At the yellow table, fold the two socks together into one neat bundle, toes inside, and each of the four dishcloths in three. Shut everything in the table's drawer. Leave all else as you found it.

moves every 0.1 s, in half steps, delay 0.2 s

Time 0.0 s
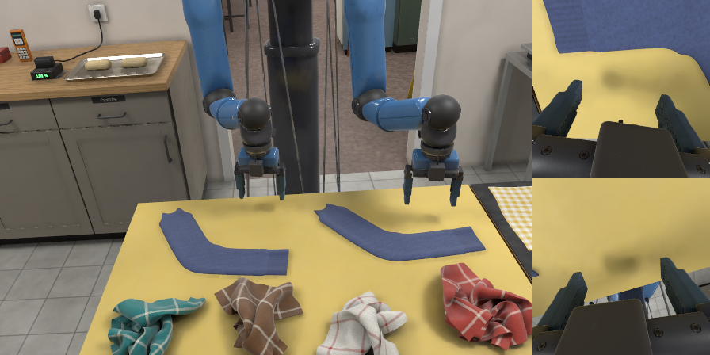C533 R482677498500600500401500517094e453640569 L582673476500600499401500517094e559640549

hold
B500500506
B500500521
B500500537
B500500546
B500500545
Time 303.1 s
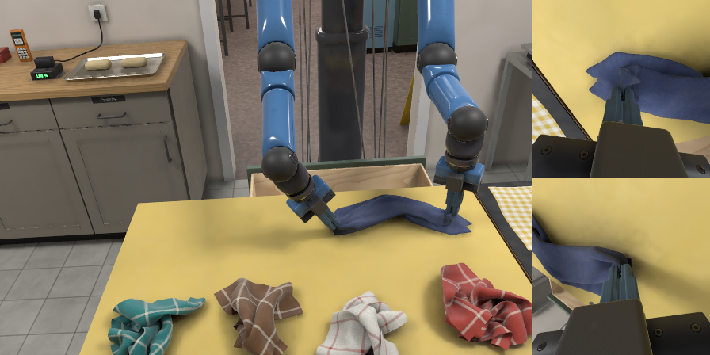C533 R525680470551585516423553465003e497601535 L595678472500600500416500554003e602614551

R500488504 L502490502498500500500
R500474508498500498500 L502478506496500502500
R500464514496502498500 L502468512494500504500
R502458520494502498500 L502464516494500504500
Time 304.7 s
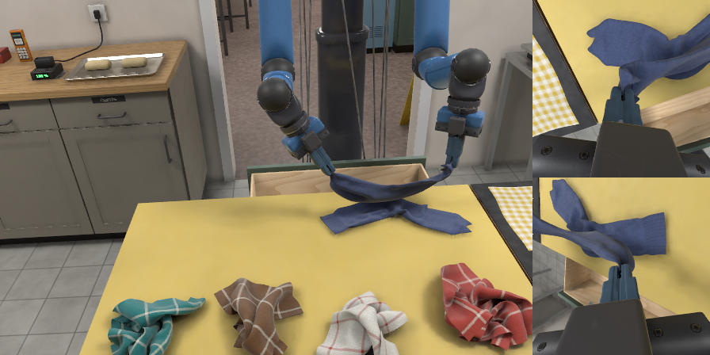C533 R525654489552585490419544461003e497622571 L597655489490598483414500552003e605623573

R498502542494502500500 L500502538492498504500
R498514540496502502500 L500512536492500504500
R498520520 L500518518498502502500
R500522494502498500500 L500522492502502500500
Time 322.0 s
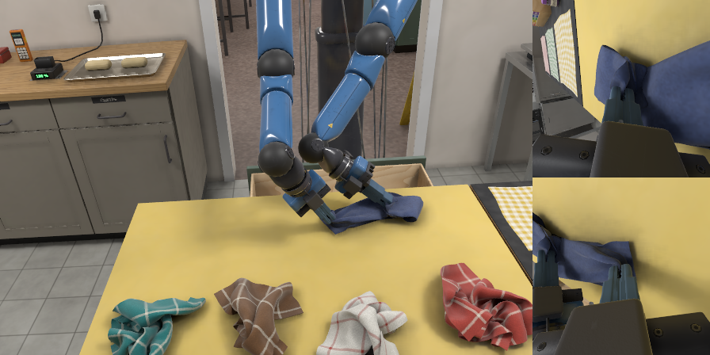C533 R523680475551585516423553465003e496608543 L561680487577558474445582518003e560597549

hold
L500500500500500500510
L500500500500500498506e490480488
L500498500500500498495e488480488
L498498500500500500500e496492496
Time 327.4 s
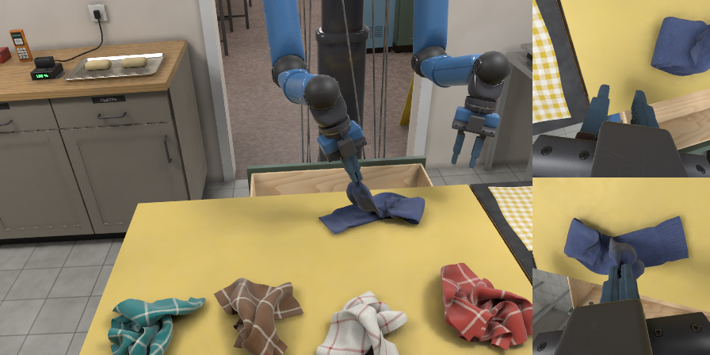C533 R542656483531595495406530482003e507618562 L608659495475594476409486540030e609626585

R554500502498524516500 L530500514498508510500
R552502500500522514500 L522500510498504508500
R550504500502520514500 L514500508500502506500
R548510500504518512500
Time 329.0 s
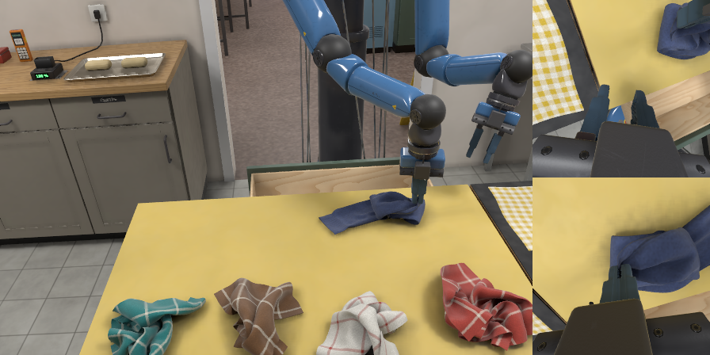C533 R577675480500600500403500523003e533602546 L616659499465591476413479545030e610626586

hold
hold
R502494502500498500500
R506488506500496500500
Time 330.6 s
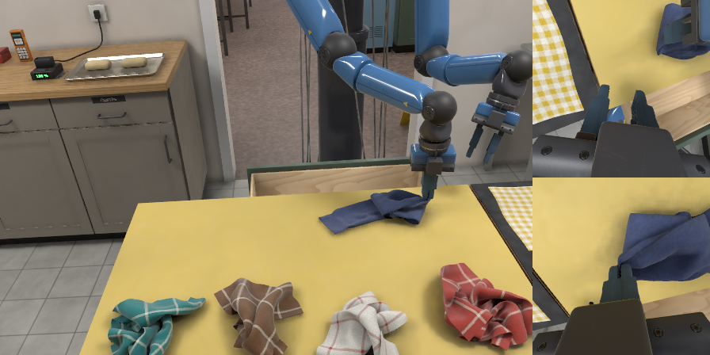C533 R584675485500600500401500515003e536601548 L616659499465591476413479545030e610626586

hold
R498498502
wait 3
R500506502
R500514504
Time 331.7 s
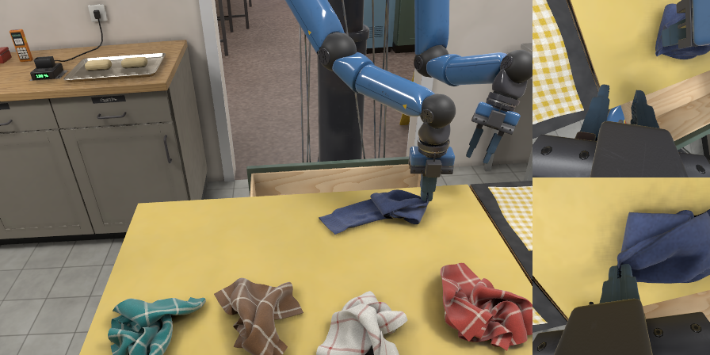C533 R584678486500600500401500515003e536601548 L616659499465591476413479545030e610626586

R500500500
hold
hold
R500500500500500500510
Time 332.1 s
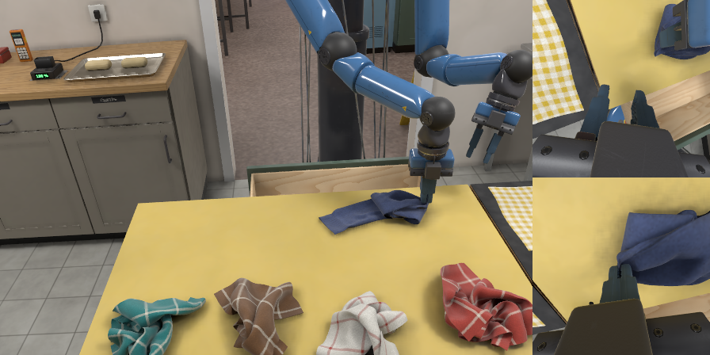C533 R584679486500600500401500515003e536601548 L616659499465591476413479545030e610626586

R500500500500500500504
R500498500500500500507
hold
R500500502500500500497
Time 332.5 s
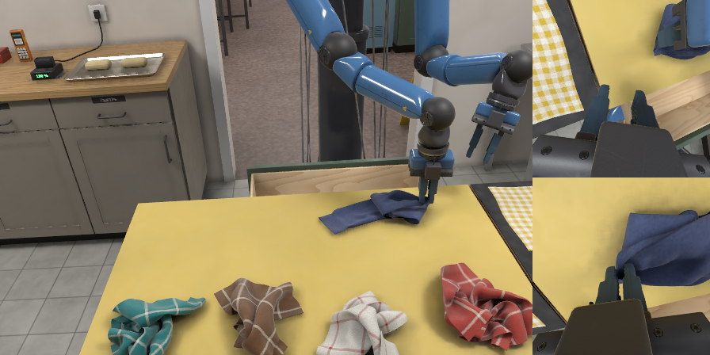C533 R584679486500600500401500515011e536601548 L616659499465591476413479545030e610626586

R500500502500500500505
hold
hold
hold
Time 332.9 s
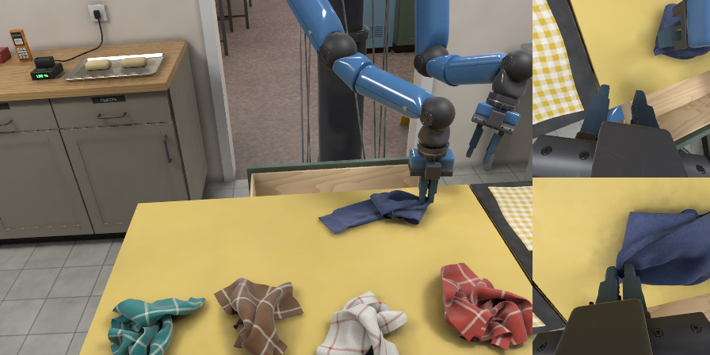C533 R584679486500600500401500515008e536601548 L616659499465591476413479545030e610626586

hold
R500500500500500500506
R502498500
hold
R504492500
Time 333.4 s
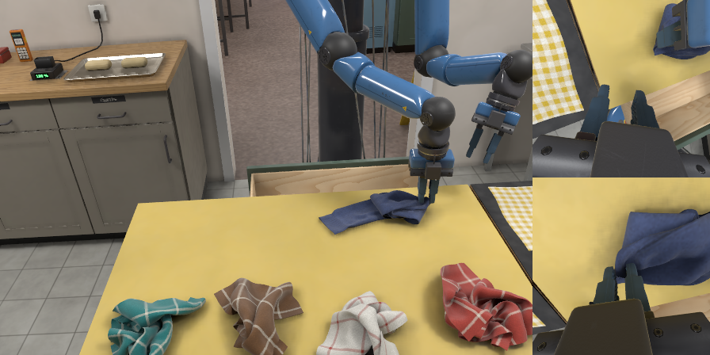C533 R584679486500600500401500515014e536601548 L616659499465591476413479545030e610626586

R504486500500500500503
R504474500
R502464502500500500504
R494456500496500498500
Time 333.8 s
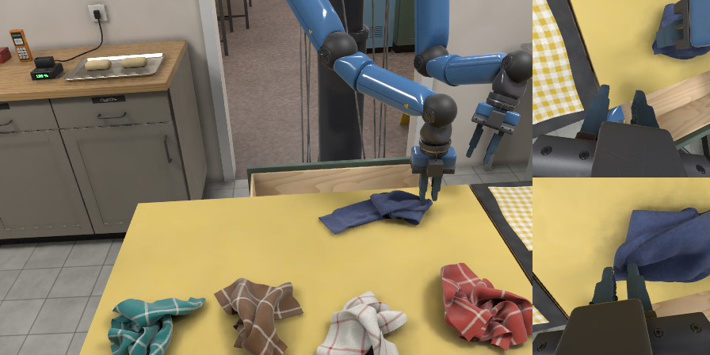C533 R585676486500600500401500515017e537601548 L616659499465591476413479545030e610626586

R480454500492498498505
R456452502486496496500
R436450502482496492504
R422452502480494492500
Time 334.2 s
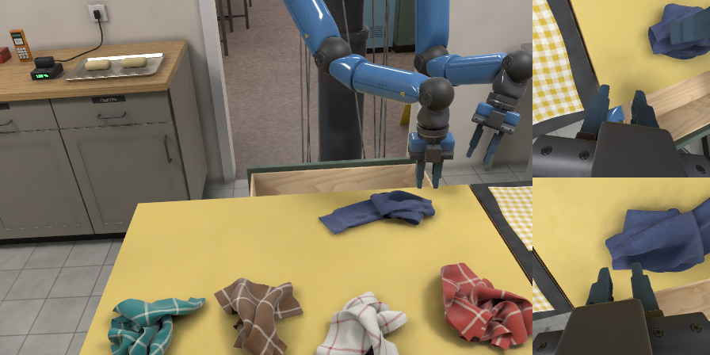C533 R580665486503600494401503513026e531608554 L616659499465591476414479545030e610626586

R414456500478494496500
R412464500480496502500
R412470498482496504504
R408476496484494506500
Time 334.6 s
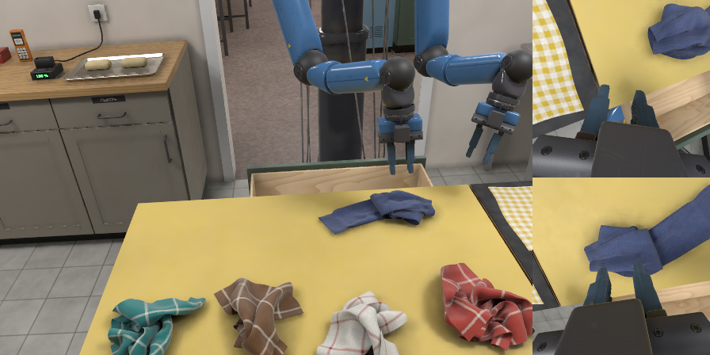C533 R562655487507597478401509508030e518618566 L616659499465591476414479545030e610626586

R402478496484494508503
R398480494484496508500
R396482494486496508500
R394482494488498508500
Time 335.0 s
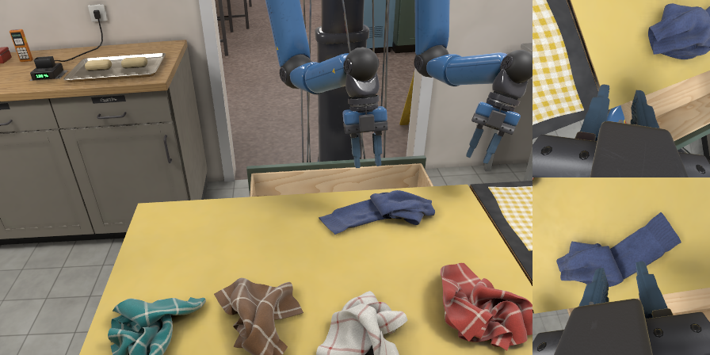C533 R541650486504594466400505503037e509623574 L616659499465590476414479545030e610626586

R396484494488498506503
R398488494490498506500
R400492494492500504500
R400492494492500502500
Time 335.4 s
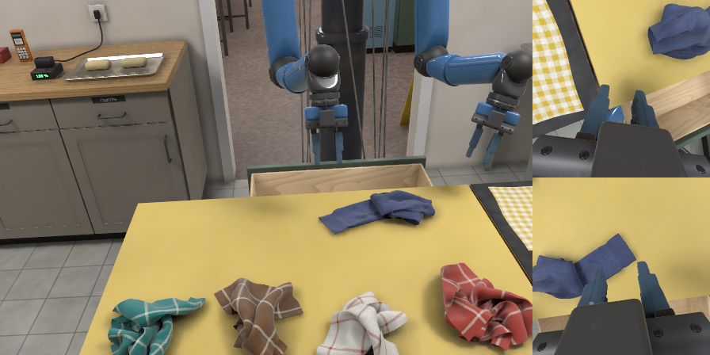C533 R518647485500591459400501501040e502625581 L616659499465591476414479545030e610626586

R400492494492500502500
R400494496492502502500
R400492494494502500500
R400494494494500500500
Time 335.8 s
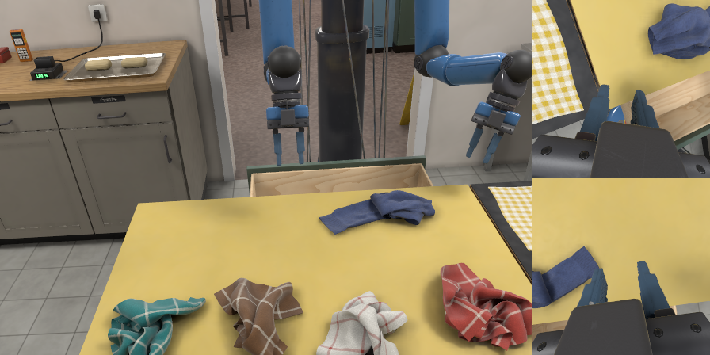C533 R495645484499588453400500501040e498625585 L616659499465591476413479545030e610626586

R402496494
R420498496
R442498498498502500500
R470498498
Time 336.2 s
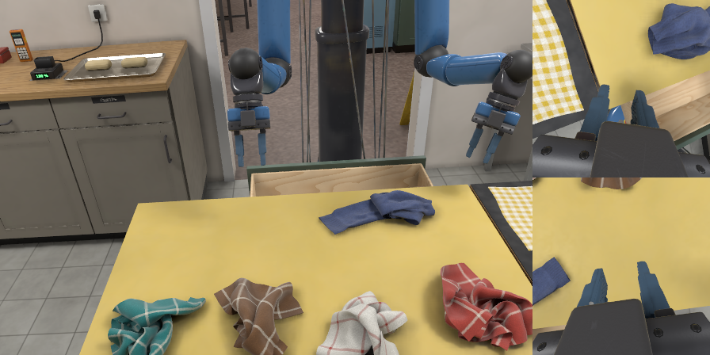C533 R475644483500587451400500501040e494625583 L616659499465591476413479545030e610626586

R490498500
R500500500500500502500
hold
hold
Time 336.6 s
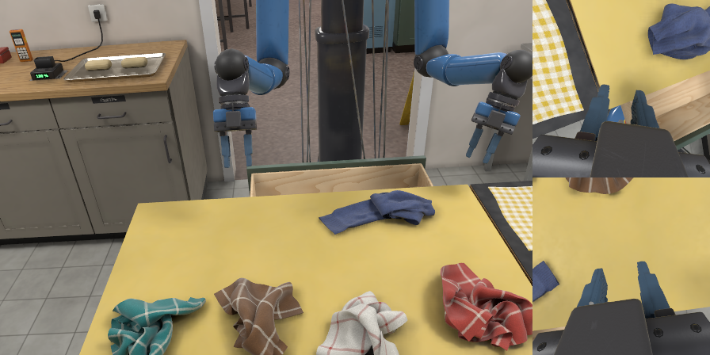C533 R471644483500587450400500501040e493625582 L616659499465591476413479545030e610626586

L482496494500496500500
L460492488502490500500
L438490482504484498500
L420488476506478498503
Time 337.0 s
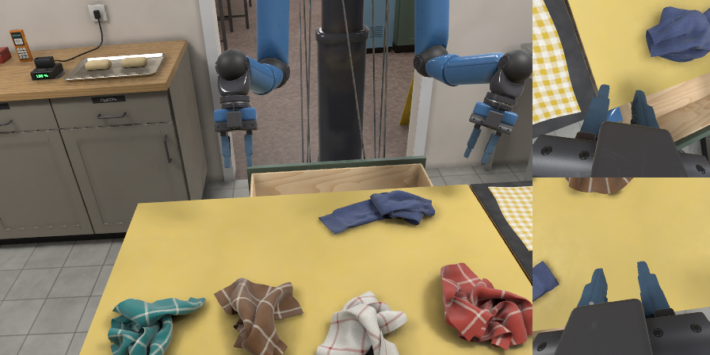C533 R471644483499587450400500501040e493625582 L612659497466591475412478542030e610626586

L412488474508476498500
L410490474508476498500
L410492476508476498500
L410494476506476498500
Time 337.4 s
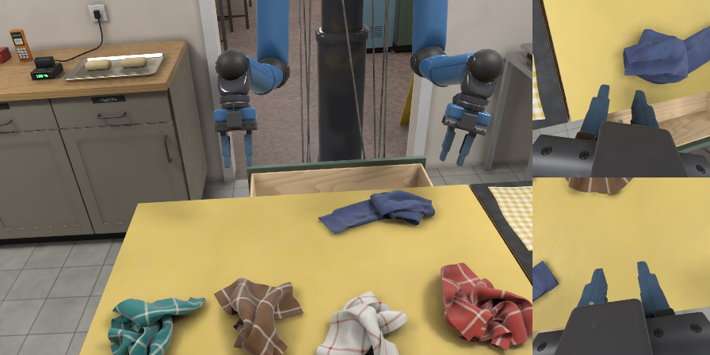C533 R471644483499587450400500501040e493625582 L593656492472593475405479525033e607625583

L412496478508476498500
L410496478508476498500
L410498478508478496500
L410502480510478496500
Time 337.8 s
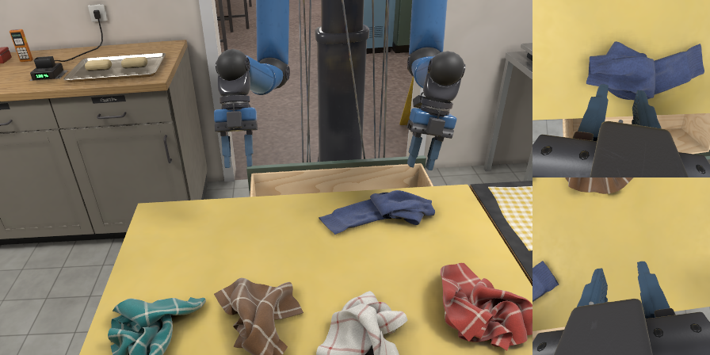C533 R471644483499587450400500501040e493625582 L573655487479595476402480505033e601624576

L410506480510478496500
L410508482512478496500
L410510482512478496500
L410512482512478494500
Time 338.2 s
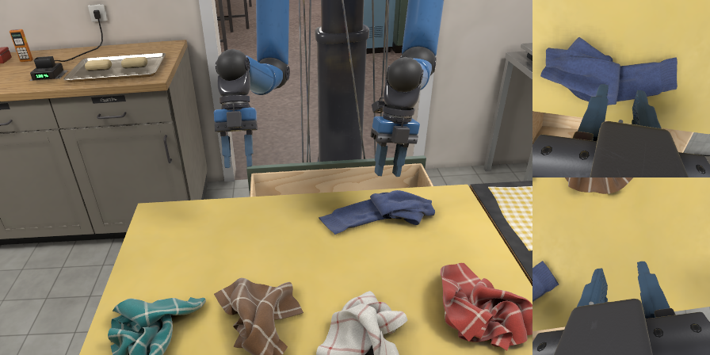C533 R471644483499587450400500501040e493625582 L555657483486597480402484489033e595621568

L410516482514480494500
L410518484514480496500
L428514488512484496500
L450510492508488498500
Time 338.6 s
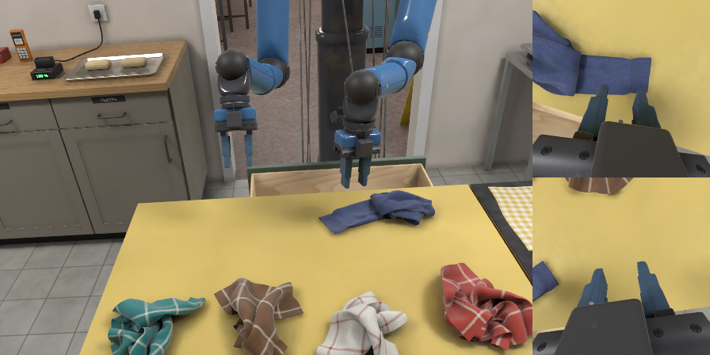C533 R471644483499587450400500501040e493625582 L532661479494599490405491469033e578610552

R500498502 L474506496504494500500
L492500498
L500498500
L500498500500500500500
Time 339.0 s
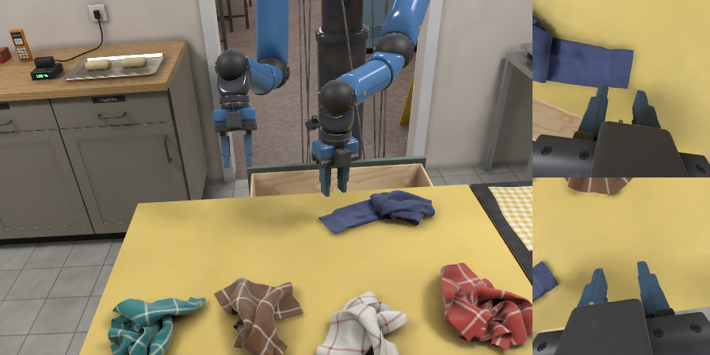C533 R471644483499587450400500501040e493625582 L525662478496600494407494464033e572604548

hold
hold
R500500500
R500506500e500508500 L502508500e502510502
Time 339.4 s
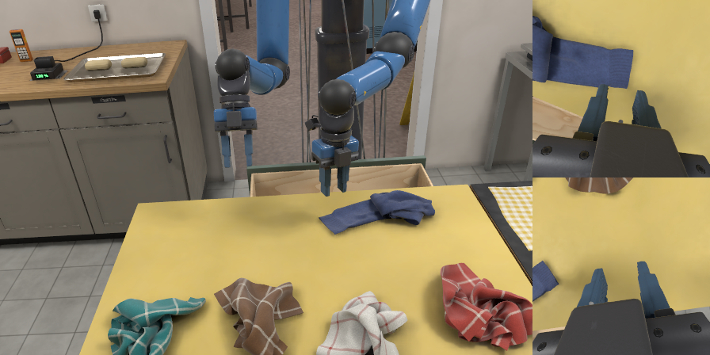C533 R471644483499587450400500501040e493625582 L525662478496600494407494464033e572604547

R502522500e500524500 L502522500e502526502
R502538500e500538500 L500538502e500538500
R500546500e500542502 L500546500e500542500
R498548500e500542504 L500548500e500542500
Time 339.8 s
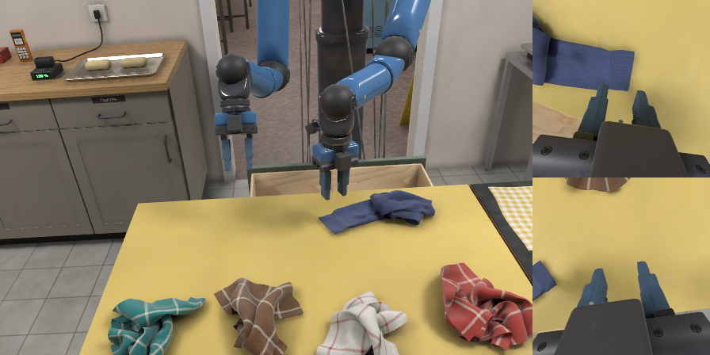C533 R471648483499587450400500501040e493627582 L525666478496600494407494464033e573606548

R500544500e500540502 L500544500e500540500
R500532500e500540498 L500532500e500540500
R500516500e498528496 L500514500e500528500
R500502500
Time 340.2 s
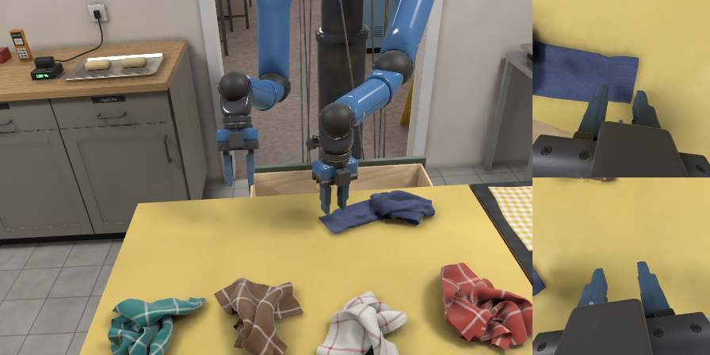C533 R471658483499587450400500501040e494637583 L525676478496600494407495464033e573616548

hold
hold
hold
L496510498504498496500
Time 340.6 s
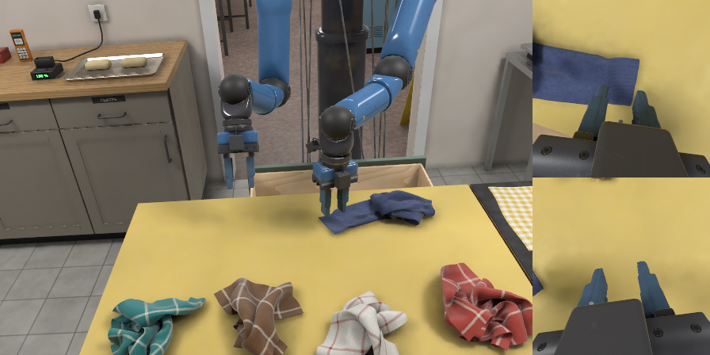C533 R471659483499587450400500501040e493640582 L525677478496600494407494464033e572619547

L494520496506496494500
L492526496508496492500
L492526496510496490500
L496522496
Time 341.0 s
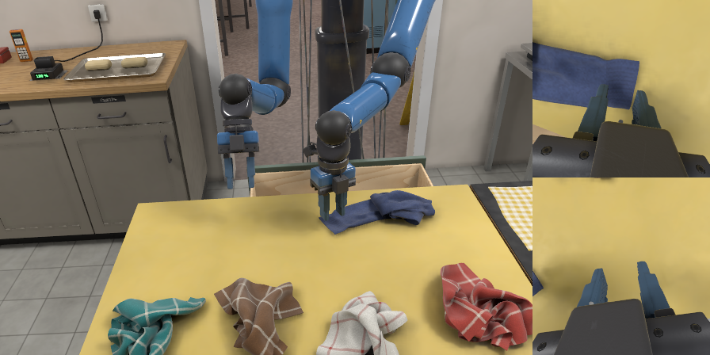C533 R471659483499587450400500501040e493640582 L524681477500600498408500462033e569614544

L500516500502498498500
L502512502
L500508500
L500506500
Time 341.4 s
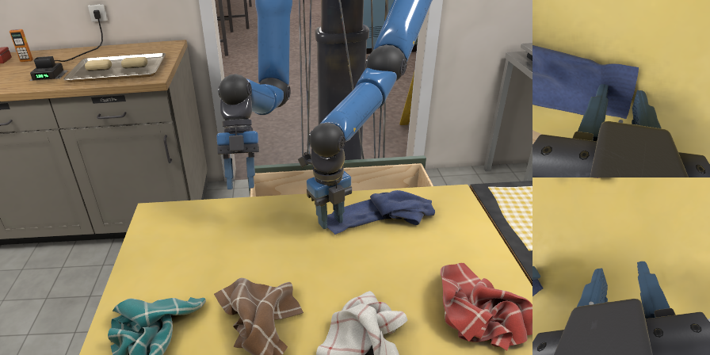C533 R471659483499587450400500501040e493640582 L524685477504600502408504460033e566609540

hold
L500502500
hold
hold
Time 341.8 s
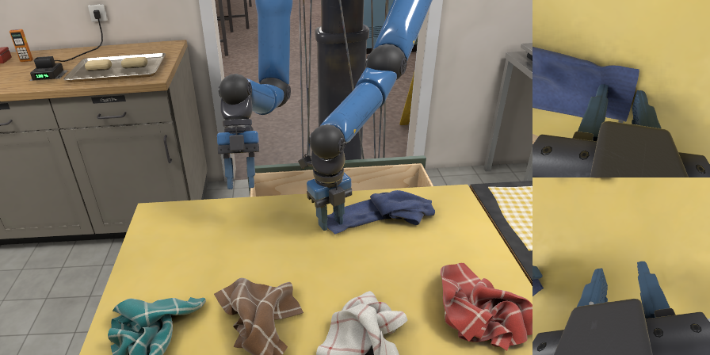C533 R471659483499587450400500501040e493640582 L524686477504600502408504460033e566609540

L500500500500500500494
hold
hold
hold
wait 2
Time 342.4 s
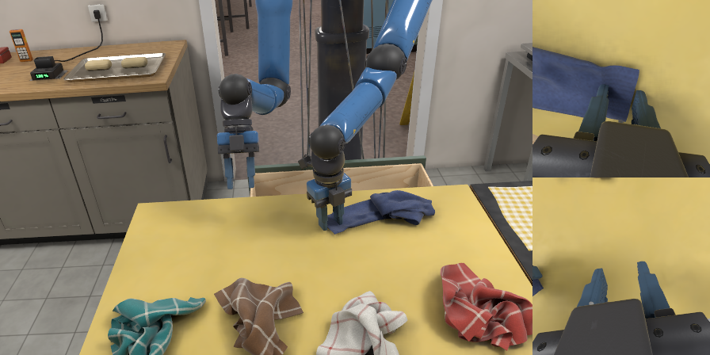C533 R471659483499587450400500501040e493640582 L524686477504600502408504460027e566609540

L500500500500500500497
hold
hold
L500500500500500500495
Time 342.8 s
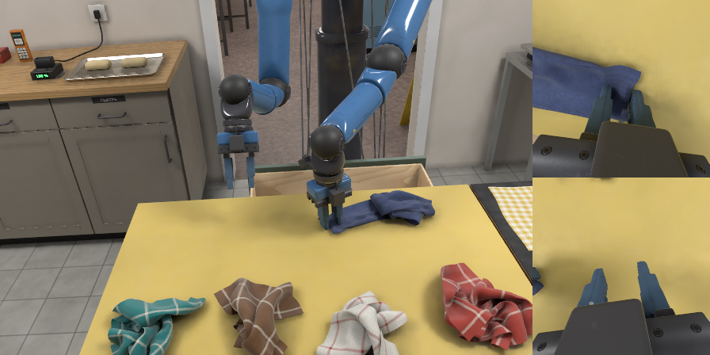C533 R471659483499587450400500501040e493640582 L524686477504600502408504460025e566609540

hold
hold
hold
L500500500500500500496
hold
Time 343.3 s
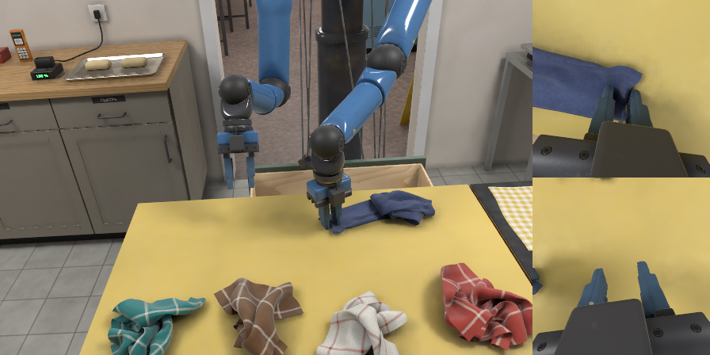C533 R471659483499587450400500501040e493640582 L524686477504600502408504460020e566608540

hold
hold
L500500500500500500496
hold
L500500500500500500497
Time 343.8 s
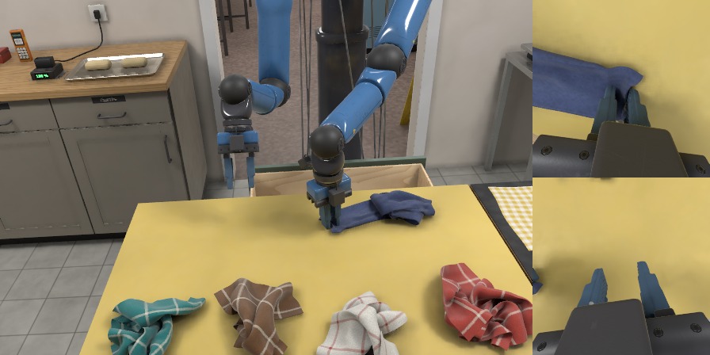C533 R471659483499587450400500501040e493640582 L524686477504600502408504460012e566608539

hold
L500498500500500500497
L500496500
L500496502500500500503
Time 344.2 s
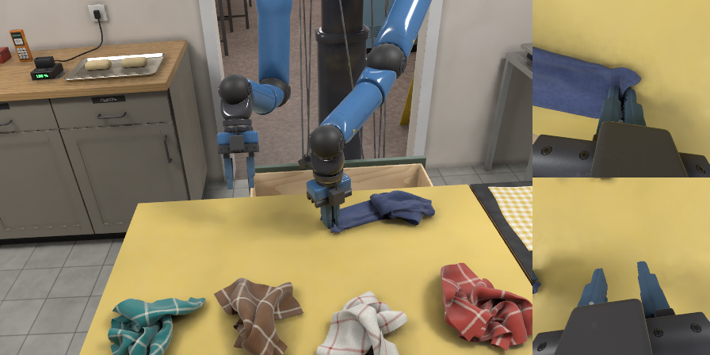C533 R471659483499587450400500501040e493640582 L523686477504600502408504460004e566608539

L500496502
hold
hold
L500500500500500502495
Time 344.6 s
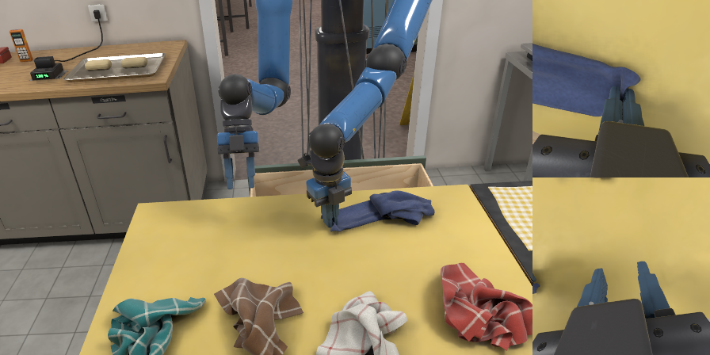C533 R471659483499587450400500501040e493640582 L523685477504600502408505460005e566609540

hold
L500498500
hold
L500498500
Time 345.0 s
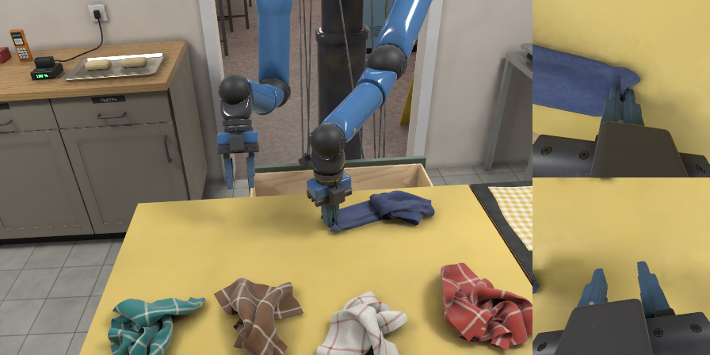C533 R471659483499587450400500501040e493640582 L523685477503600502408504460004e566609540

hold
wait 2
L502490500
L506482502
L508480504
